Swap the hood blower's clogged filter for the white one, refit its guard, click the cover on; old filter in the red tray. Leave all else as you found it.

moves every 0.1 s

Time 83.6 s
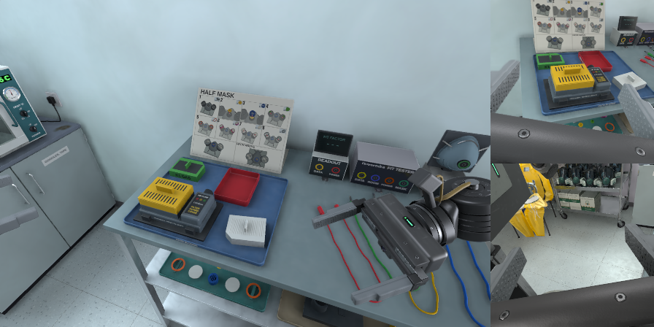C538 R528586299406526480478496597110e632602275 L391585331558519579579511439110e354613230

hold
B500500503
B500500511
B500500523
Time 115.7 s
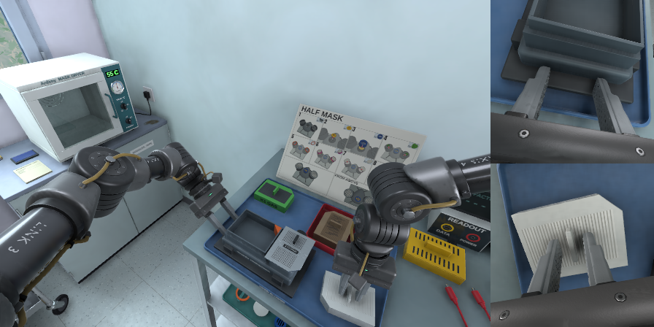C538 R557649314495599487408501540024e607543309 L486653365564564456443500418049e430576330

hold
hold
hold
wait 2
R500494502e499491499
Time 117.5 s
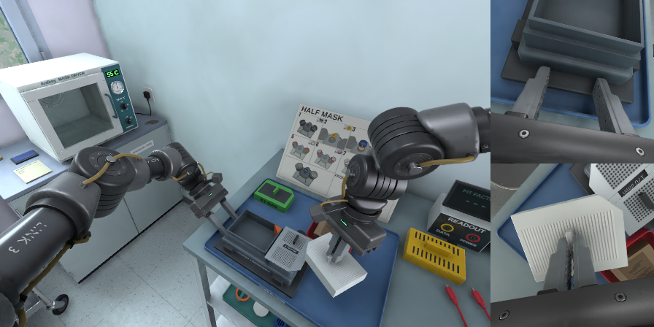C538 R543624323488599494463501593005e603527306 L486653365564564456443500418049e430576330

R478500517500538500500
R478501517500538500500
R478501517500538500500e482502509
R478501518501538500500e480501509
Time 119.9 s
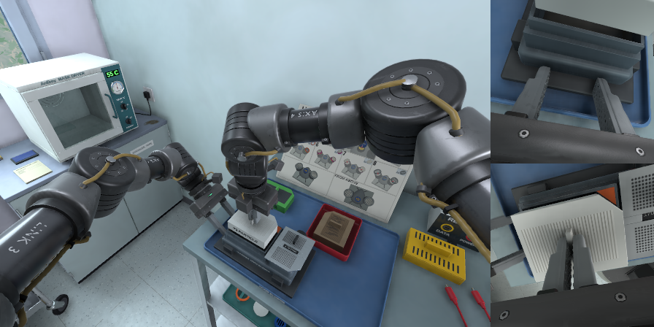C538 R503629353508599512582500443005e547537319 L486653365564564456443500418049e430576330

R500501501
hold
R501502501
R501505502
R501507502
R500508502
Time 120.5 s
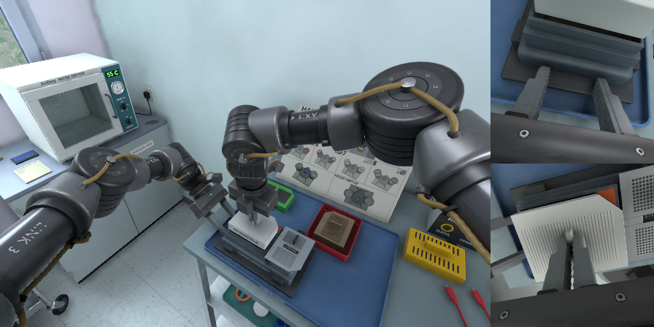C538 R503631353508599512582500443005e547539319 L486653365564564456443500418049e430576330

R500507501
R500507501
R500506501
R500504501500500500500
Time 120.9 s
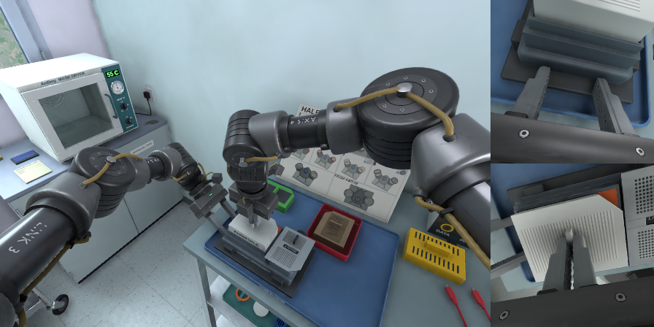C538 R503633353508599512582501443005e547540319 L486653365564564456443500418049e430577330

hold
hold
R499506502
R499510502
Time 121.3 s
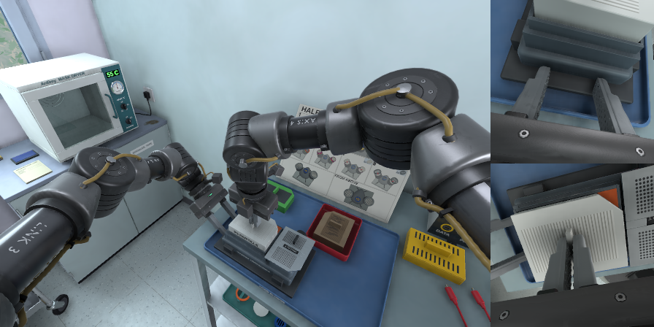C538 R503634353508599512582501443005e547540319 L486653365564564456443500418049e430577330

R499514501
R500516501499500501500
R500517501
R500517501
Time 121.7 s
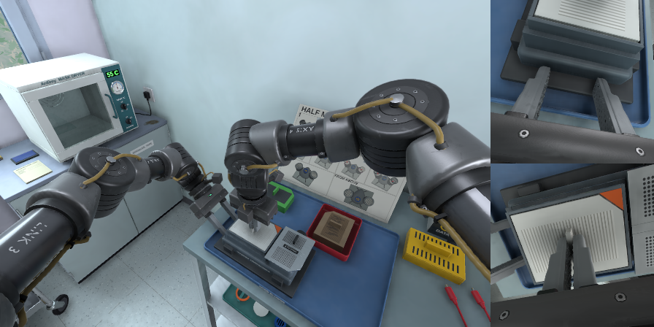C538 R503639353507599512582501443005e547544320 L486653365564564456443500418049e430577330

R499515501499500500500
R500515501
R500516501
hold
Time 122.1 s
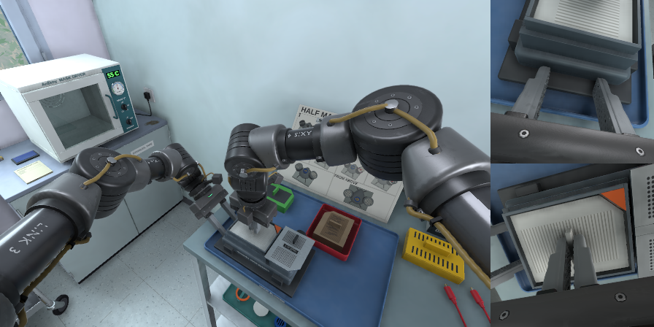C538 R503641354507599512582501443006e547546321 L486653365563564456443500418049e431577331

R500513501498499501500
hold
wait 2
R500509502499500500500
R500506502500500500500
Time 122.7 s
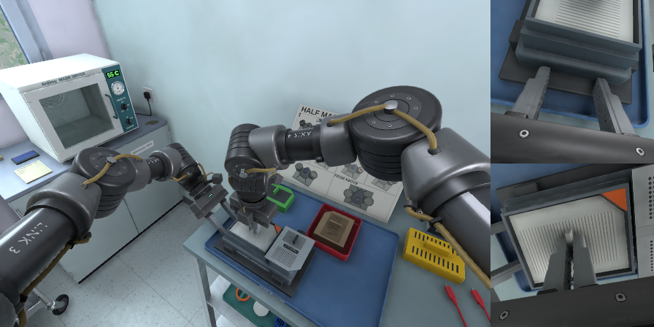C538 R503641353507599511582500443005e547546321 L486653365563564456443500418049e430577331

R500503502
R500501502501500499520
R500500502
hold
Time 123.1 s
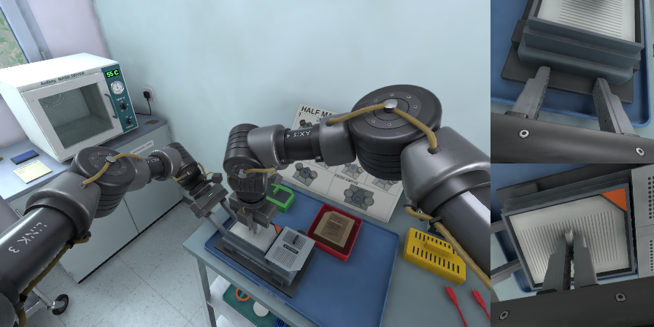C538 R503640353508599512582500443013e546545320 L486653365564564456443500418049e430576330

hold
hold
hold
R500499501
R499494501
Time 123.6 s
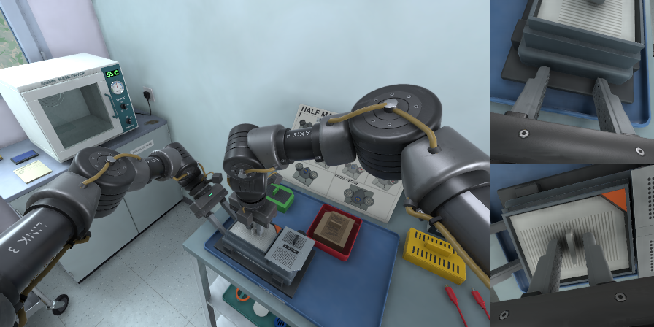C538 R503640353508599512582500443025e546545320 L486653365564564456443500418049e430576330

R500487501
R505479498502500499500
R511475493504500497500e510475496
R524481484509500494500e513473495
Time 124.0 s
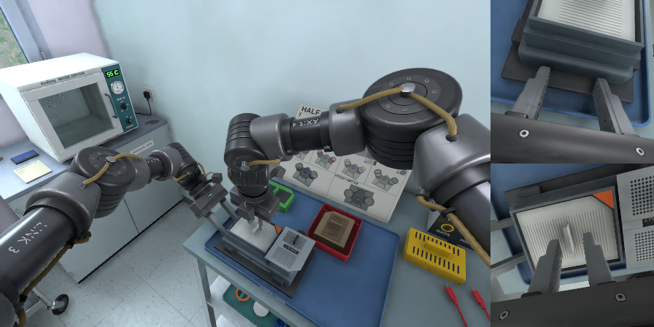C538 R505632351510598515582501443025e549539319 L486653364564564456443500418049e430576330

R535490476513500490500e509470493
R540497471515500489500e503475493
R538499473514500490500e496483494
R529500480510500492500e490487494
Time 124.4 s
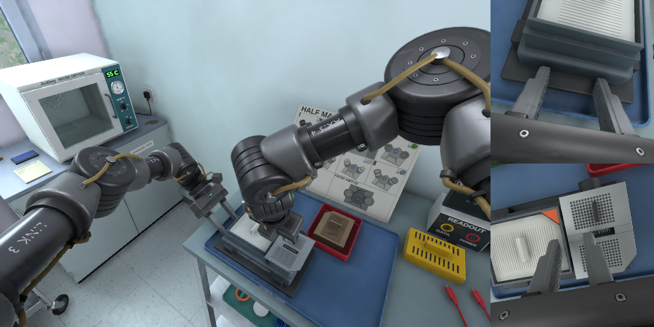C538 R520629340523591534582501443025e551528317 L486653365563564456443500418049e430576330

R518500489507500494500e485486493
R508501496e489491495
hold
hold
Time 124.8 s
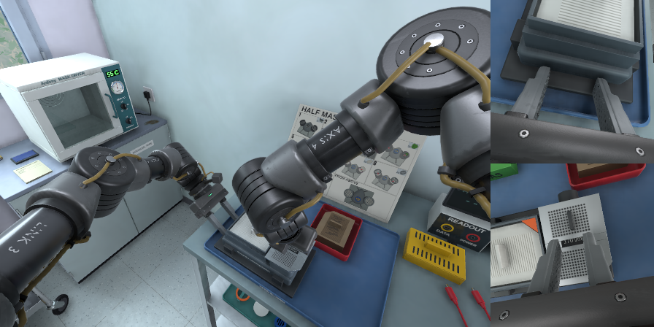C538 R525629337527587540582501443025e548525315 L486653365564564456443500418049e431576330

hold
hold
R503505506
R507509512
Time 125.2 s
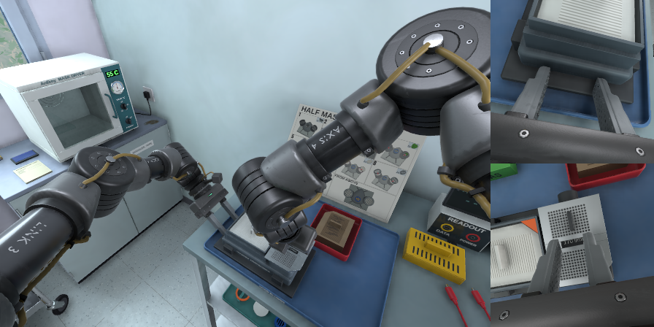C538 R525629337527588540582500443025e548525315 L486653365564564456443500418049e430576330

R511514517
R512517518
R508517512
R503513505500500500475
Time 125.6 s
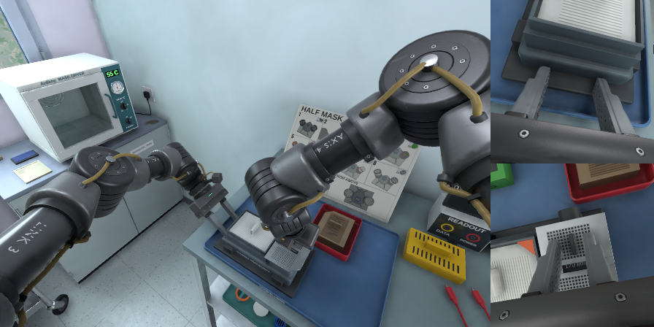C538 R529635343527588540582500443025e551531317 L486653364564564456443500418049e430576330

R499508502
R499504501
hold
hold
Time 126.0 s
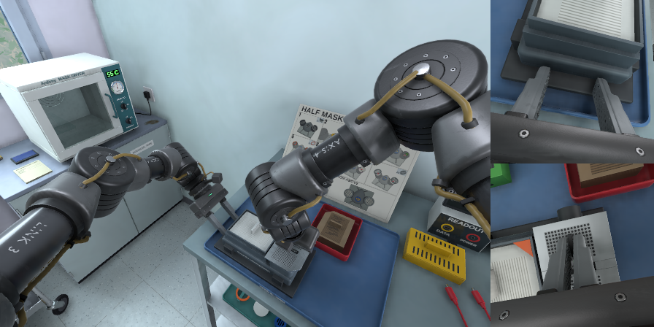C538 R529637343527587540582500443005e551532318 L486653365564564456443500418049e430576330

hold
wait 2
R500494501
R499486502
R496481504500495500500
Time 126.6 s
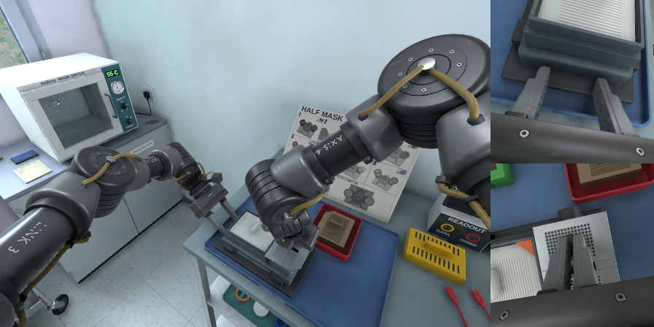C538 R529635343527588540582500443005e552530317 L486653365564564456443500418049e430576330

R491483506500488500500
R484489509499478500500e508487496
R479495513500470500500e512492498
R475499514500464500500e518498500
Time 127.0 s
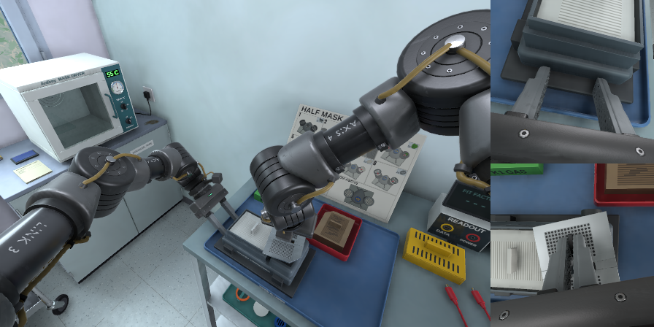C538 R523630346516588546595500468005e555525316 L486653365564564456443500418049e430576330

R472500514500462501500e525501501
R471500514499461501500e528504502
R471499514500460501500e529506502
R472499513500460501500e527508502
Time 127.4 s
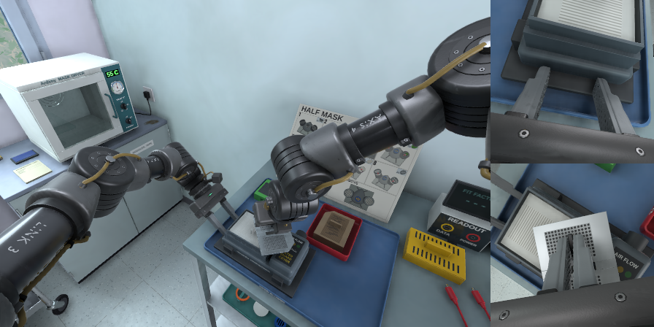C538 R512629352489588547597500523005e565526316 L486653365564564456443500418049e430576330

R472499512500461501500e525511502
R473499511500462501500e524519504
R475500510500465501500e518519504
R480501508500471501500
